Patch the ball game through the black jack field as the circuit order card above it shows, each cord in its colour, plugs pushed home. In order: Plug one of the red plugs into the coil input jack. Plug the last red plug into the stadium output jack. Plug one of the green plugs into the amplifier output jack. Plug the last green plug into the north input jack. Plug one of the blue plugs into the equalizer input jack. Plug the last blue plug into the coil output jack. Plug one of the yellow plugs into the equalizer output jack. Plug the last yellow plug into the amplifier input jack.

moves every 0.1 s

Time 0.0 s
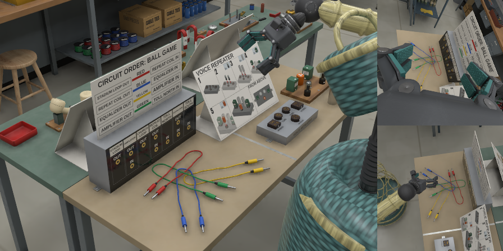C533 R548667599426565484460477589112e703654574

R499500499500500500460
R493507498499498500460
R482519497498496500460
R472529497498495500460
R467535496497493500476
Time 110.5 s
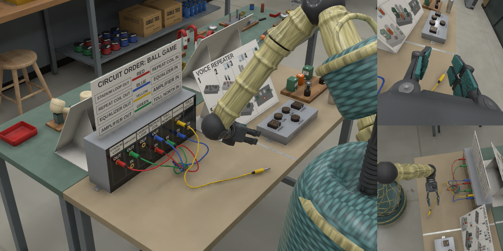C533 R553744608557555561573500431050e592615576

R514511490499520501500
R512516492499520501500
R510523494499518501500
R510529496499516501500
R508530499499510500500
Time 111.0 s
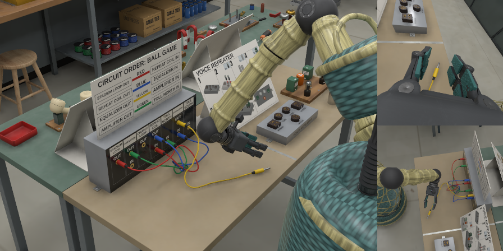C533 R559756605573557538547500412050e590625582

R506528501
R503520500500501500500
R501511499
R499504500
hold
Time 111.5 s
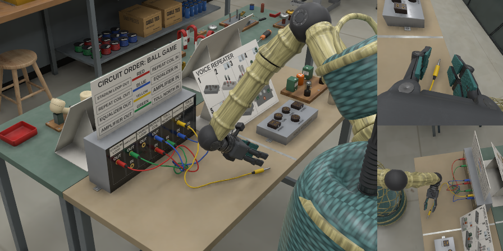C533 R560764605573557537545500411050e586631585

hold
hold
R501513499500500501486
R502527498
R502529499
R500523499
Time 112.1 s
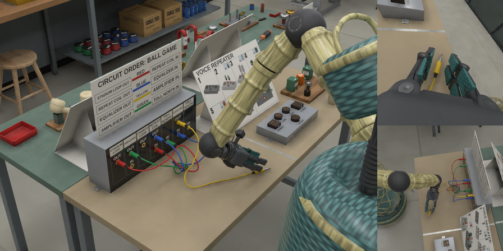C533 R561773605573558537545500411036e584637587

R500515498
R500507499
R500503500
hold
hold
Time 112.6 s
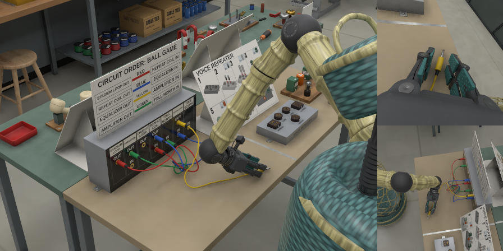C533 R561777605573558537545500411036e582641587

hold
R499499500500500500464
hold
hold
hold
hold
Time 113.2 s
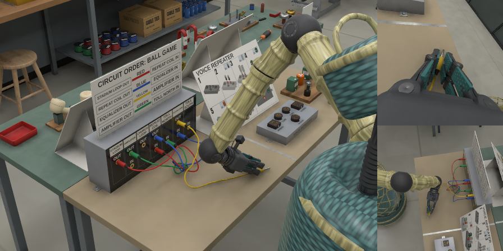C533 R561777605573558537545500411014e582641587

hold
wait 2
R498482498
R495466496500499500500
R491461493497494499500
R489468491494489498500
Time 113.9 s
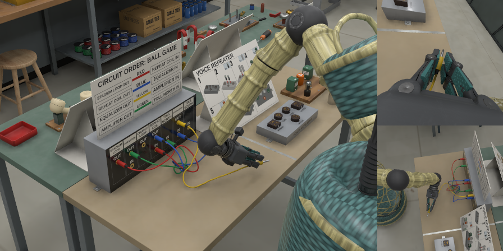C533 R559766603571558539549498413014e585632584

R488479491492486497500
R489491492491484496500
R490496491491483496500
R489495491491483496500
R490494491492484495500
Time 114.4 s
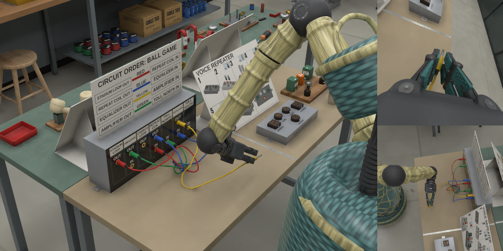C533 R553760599562561549572481433014e585625581

R490495491492484494500
R489496491492484494500
R489495491493484494500
R490495491493484493500
R489495490493483492500
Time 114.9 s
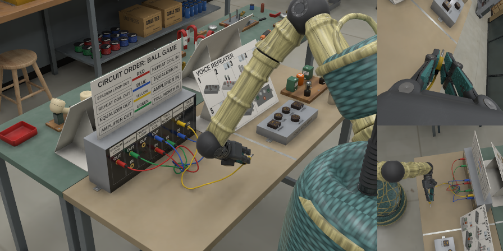C533 R547757594553562558585464461014e582622577

R489495490494484492500
R488496490495484492500
R487497490495484491500
R487498489496484491500e488498493
R487498488497484491500
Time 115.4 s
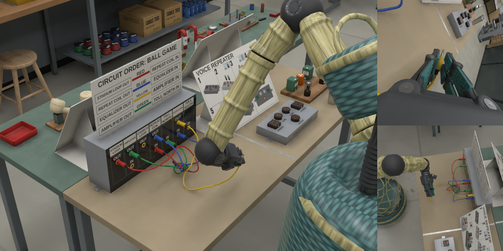C533 R540755589544560567585448491014e576619573

R486499488497483490500
R485499487498484490500
R484500486499484490500
R483501486500484490500
R483502486500484490500
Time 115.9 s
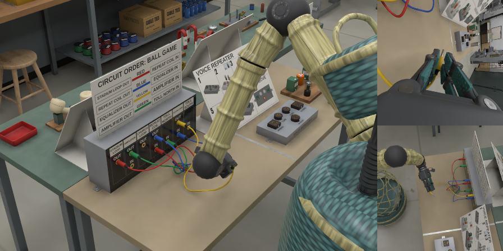C533 R533755582534556576573434516014e565618566

R482502486501484490500
R481502485502484490500
R481503484503484490500
R481503485504484490500
R480503485504484491500
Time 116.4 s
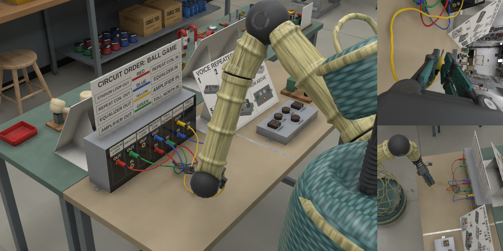C533 R522757574517546587549419533014e550620555

R479503485505484491500
R478504485506484491500
R475505485507484492500
R472507486507484493500
R470508486507484493500e477520486
